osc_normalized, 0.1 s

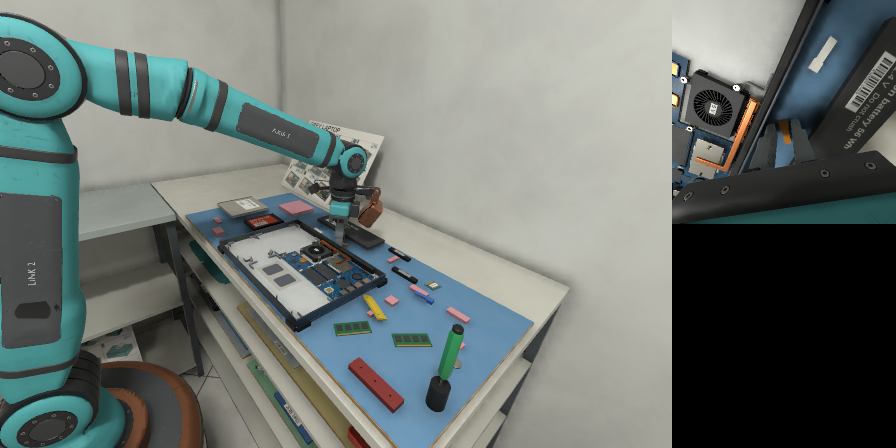R 715 36 30, 0 0 -100, 64 77 0, 21. Camera 328 -593 431, 46 78 -43, 87 -49 5

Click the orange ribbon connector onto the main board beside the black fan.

[0.000, 0.001, -0.003, 0.000, 0.000, 0.000, 0.62]
